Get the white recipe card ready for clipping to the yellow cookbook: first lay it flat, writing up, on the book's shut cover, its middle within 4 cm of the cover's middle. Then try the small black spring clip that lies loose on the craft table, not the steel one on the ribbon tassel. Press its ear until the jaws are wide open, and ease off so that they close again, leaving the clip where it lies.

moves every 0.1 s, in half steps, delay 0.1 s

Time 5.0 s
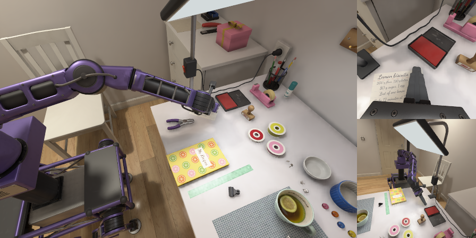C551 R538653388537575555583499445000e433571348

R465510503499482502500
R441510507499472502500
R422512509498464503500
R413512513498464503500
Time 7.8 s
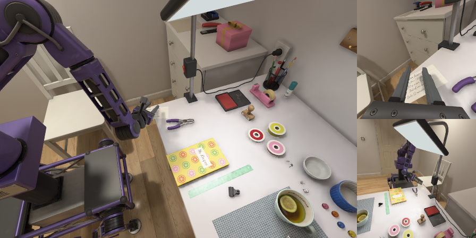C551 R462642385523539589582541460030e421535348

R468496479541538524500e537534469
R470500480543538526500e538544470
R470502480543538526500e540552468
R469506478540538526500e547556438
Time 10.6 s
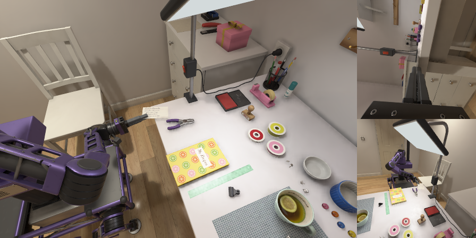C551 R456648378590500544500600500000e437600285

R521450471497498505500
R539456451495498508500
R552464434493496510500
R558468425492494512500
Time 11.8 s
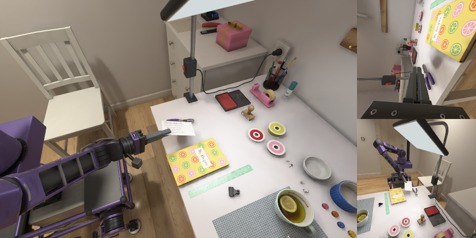C551 R490629336581528552477596484000e412544249

R560504422493494515500e462498466
R560506422490494515500e466514461
R555506426491496513500
R533504452495498508500
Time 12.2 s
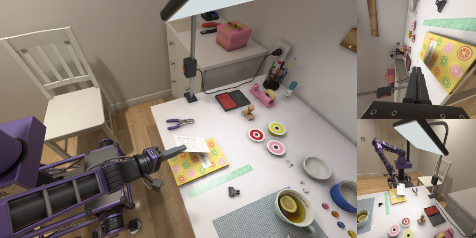C551 R503629319575540554468592477000e405547241

R511502483
hold
hold
hold
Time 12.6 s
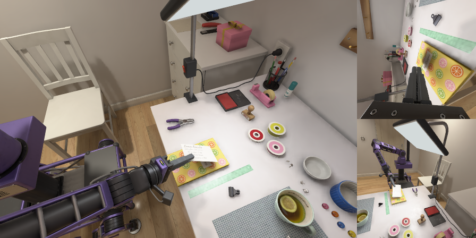C551 R506630315573542553466591475000e404548239

hold
R499526502
R498550499500500500521
R497542498
R495524497
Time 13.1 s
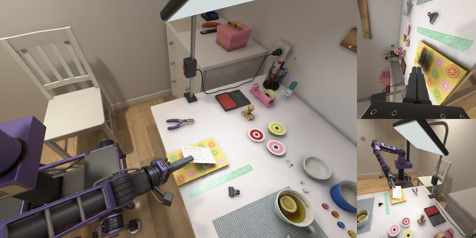C551 R506637315573543553466591475010e406553239

R495522497
R493528493
R489524491
R488514490
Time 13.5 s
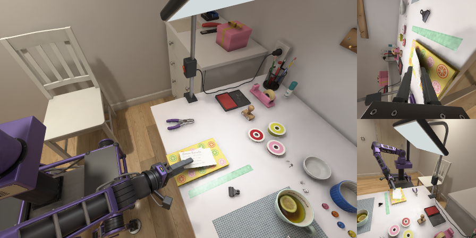C551 R504642314573542553466591475021e406557238

R478508486
R466504478
R461500472
R464498474e458504473
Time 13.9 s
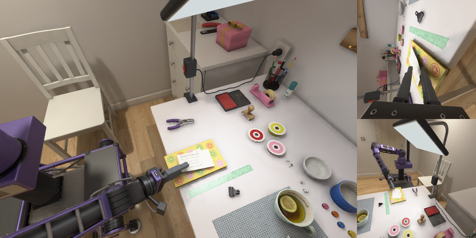C551 R499643310573542553466591475020e400557234

R478498486e473504483
Re492500495
hold
hold
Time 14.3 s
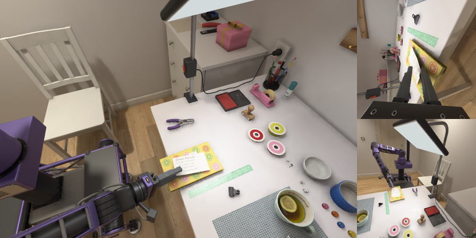C551 R495642308573542553466591475021e396557231

R499496497
R498490492
R494492484
R490496475
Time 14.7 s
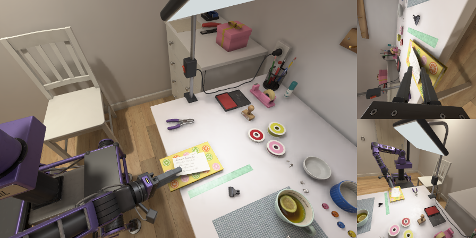C551 R495641307573542553466591475021e395557231

R490496467
R492496468
R496498481
hold
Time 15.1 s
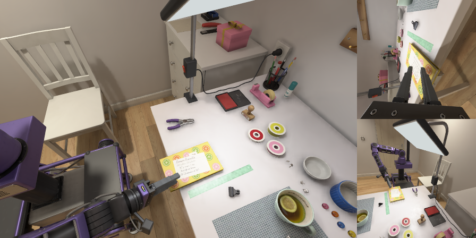C551 R493640300573542553466591475021e388561226

R500500500
hold
R503496499497500501523
R521476497485496497500
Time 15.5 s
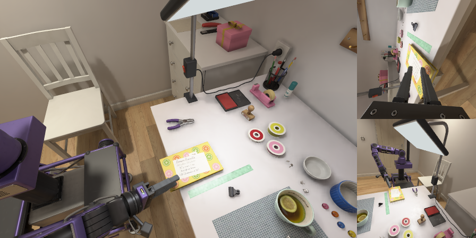C551 R493640299573542553466591475021e387561226

R542458494468490494500
R558468492454488490500
R566486490445486486500
R570496488440484485500
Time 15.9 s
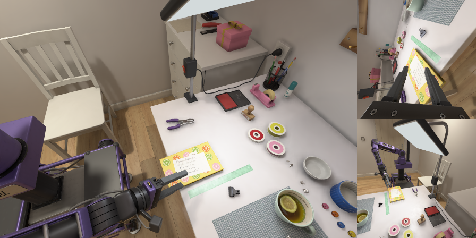C551 R503635298572551546474582449044e401540241

R572500485440486485500
R576504485440486485500
R578506486440486485500
R581510486440486485500
